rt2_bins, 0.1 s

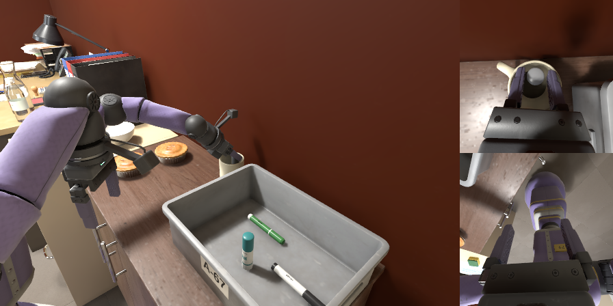R 324 53 243, 0 0 -100, 0 -100 0, 68. L 507 476 104, 57 42 -71, 59 -81 0, 31. Camera 571 -279 542, -9 86 -50, 99 10 -1

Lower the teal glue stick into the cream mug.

0 128 128 128 128 128 128 0 128 128 132 128 128 128 137
